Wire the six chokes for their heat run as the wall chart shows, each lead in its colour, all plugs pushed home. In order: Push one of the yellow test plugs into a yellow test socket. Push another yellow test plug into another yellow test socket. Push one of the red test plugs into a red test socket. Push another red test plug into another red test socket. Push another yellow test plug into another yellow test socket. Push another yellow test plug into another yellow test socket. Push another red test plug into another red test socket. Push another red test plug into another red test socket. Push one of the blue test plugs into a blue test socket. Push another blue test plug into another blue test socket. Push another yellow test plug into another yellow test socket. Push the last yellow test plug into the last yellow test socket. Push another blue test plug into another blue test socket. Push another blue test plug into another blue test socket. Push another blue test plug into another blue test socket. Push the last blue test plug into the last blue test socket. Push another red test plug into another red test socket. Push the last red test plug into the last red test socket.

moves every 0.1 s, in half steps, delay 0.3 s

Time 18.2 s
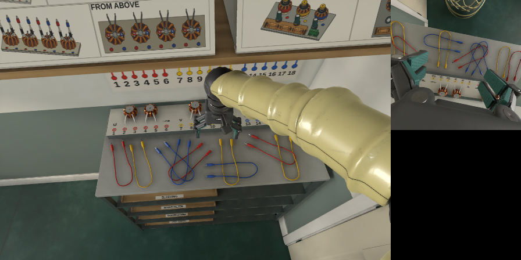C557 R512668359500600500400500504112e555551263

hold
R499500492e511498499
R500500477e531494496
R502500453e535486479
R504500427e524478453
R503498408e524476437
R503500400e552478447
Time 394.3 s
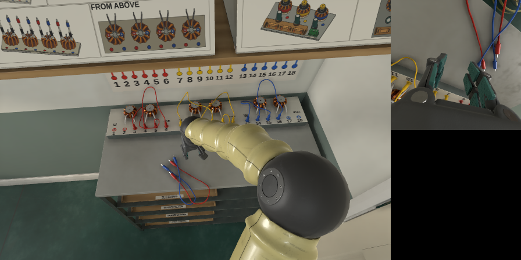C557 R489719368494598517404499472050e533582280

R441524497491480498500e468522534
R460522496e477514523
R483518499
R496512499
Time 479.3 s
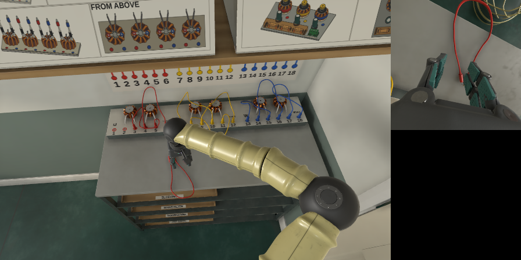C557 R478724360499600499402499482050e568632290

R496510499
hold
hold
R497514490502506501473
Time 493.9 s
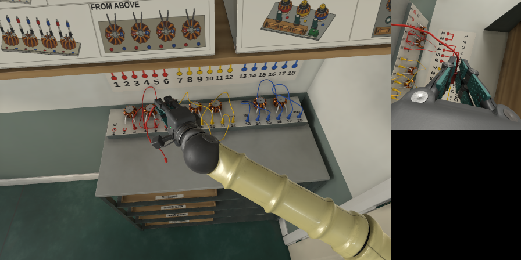C557 R474630359454529584501406533011e599629245

hold
hold
hold
hold
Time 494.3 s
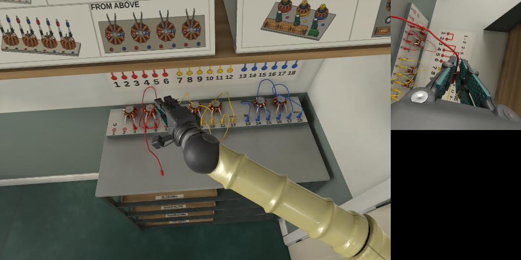C557 R474630359454529584501406533011e599629245

hold
hold
hold
hold
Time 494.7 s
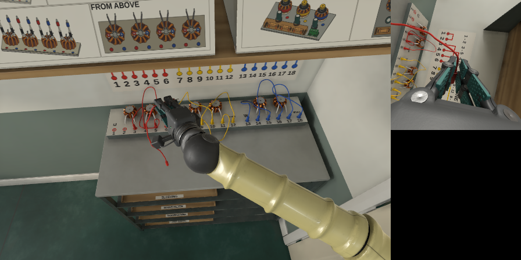C557 R474630359454529584501406533011e599629245

hold
hold
hold
hold
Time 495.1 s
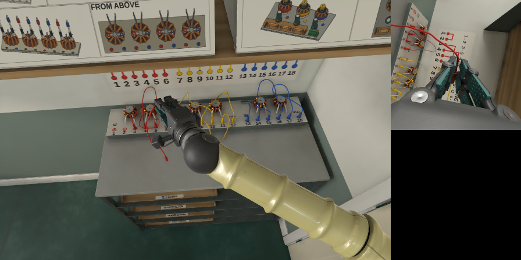C557 R474630359454529584501406533011e599629245

hold
hold
hold
hold
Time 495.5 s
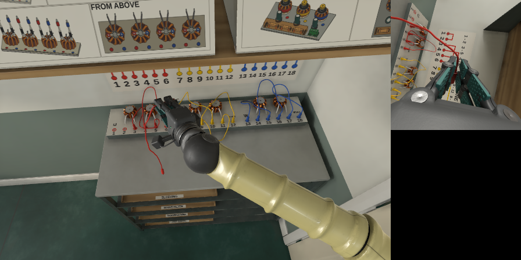C557 R474630359454529584501406533011e599629245

hold
hold
hold
hold
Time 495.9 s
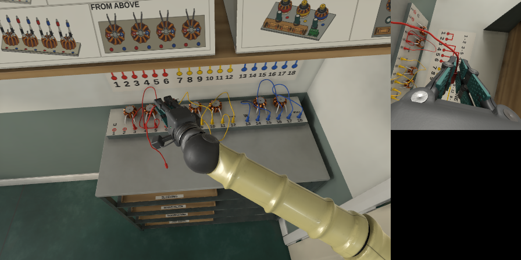C557 R474630359454529584501406533011e599629245

hold
hold
hold
hold
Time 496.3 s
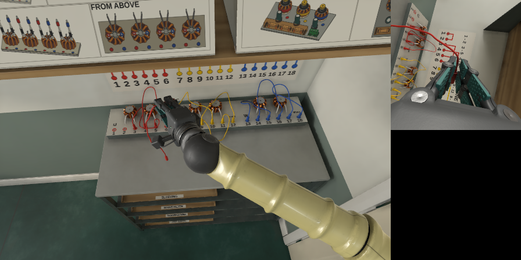C557 R474630359454529584501406533011e599629245

hold
hold
hold
hold
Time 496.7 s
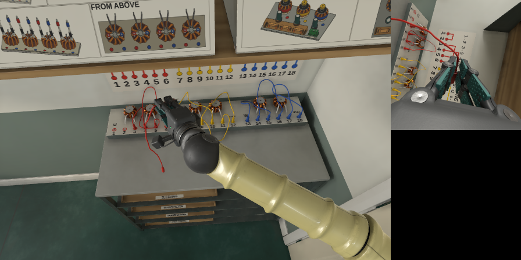C557 R474630359454529584501406533011e599629245

hold
hold
hold
hold
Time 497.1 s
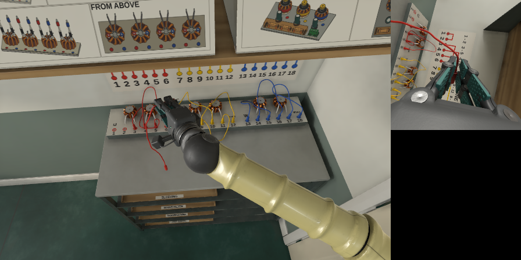C557 R474630359454529584501406533011e599629245

hold
hold
hold
hold
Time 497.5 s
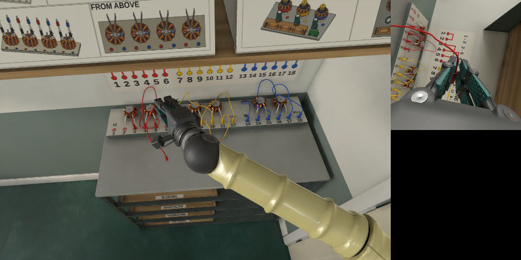C557 R474630359454529584501406533011e599629245

hold
hold
hold
hold
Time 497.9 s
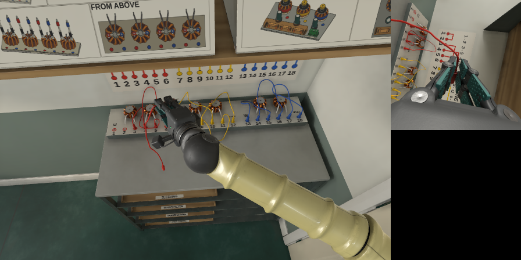C557 R474630359454529584501406533011e599629245

hold
hold
hold
hold
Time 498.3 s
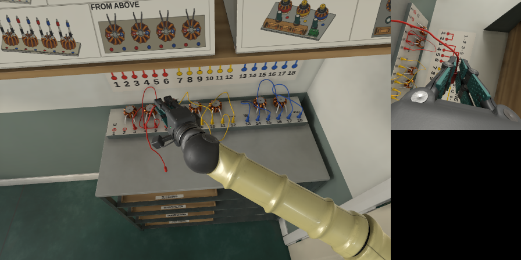C557 R474630359454529584501406533011e599629245

hold
hold
hold
hold
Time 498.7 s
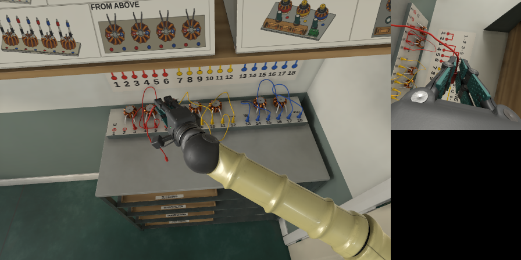C557 R474630359454529584501406533011e599629245

hold
hold
hold
hold
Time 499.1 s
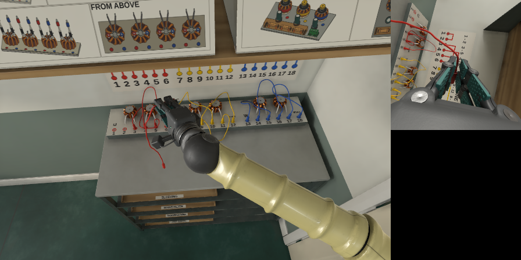C557 R474630359454529584501406533011e599629245

hold
hold
hold
hold
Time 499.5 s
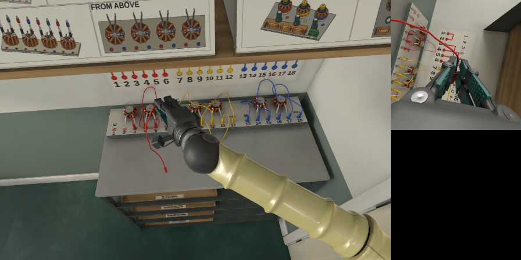C557 R474630359454529584501406533011e599629245

hold
hold
hold
hold
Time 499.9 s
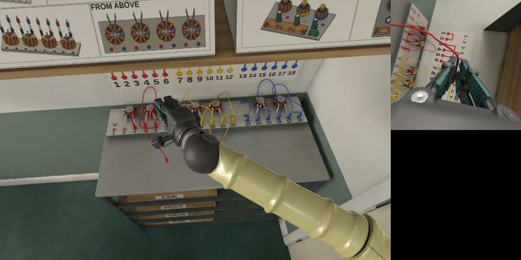C557 R474630359454529584501406533011e599629245

hold
hold
hold
hold
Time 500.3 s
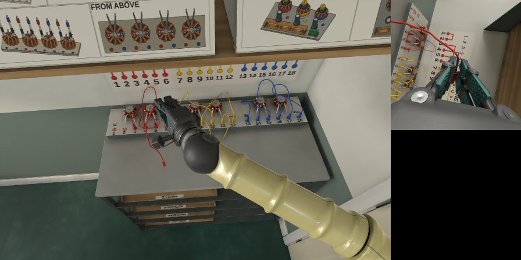C557 R474630359454529584501406533011e599629245

hold
R488506486499500502500
R477514471496502505500
R464534459489510514500
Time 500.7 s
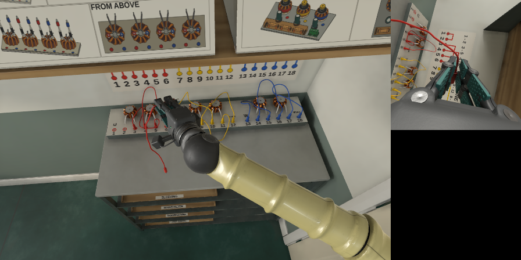C557 R474630359454529584501406533011e599629245

R456554455480516525500
R458566467478524531500e487524546
R466572481478532534500e480528561
R475574496478536534500e474528569
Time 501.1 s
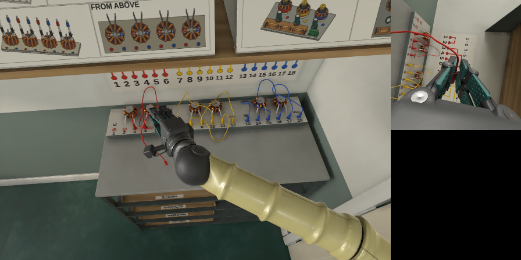C557 R469635352455530584510408539011e599630246

R480574502481540531500e466524575
R481576508486542530500
R480578512491544531500
R474574520495544532500
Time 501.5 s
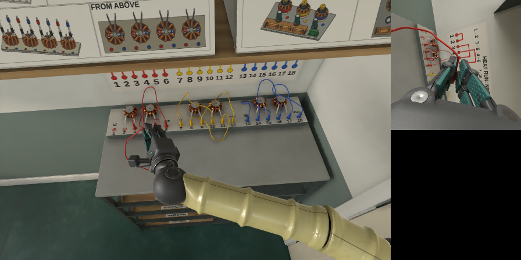C557 R463651349467535588542422546011e595635258

R465570526498544532500e423548610
R452560531500542533500
R443550534500540536500
R436540536501538537500
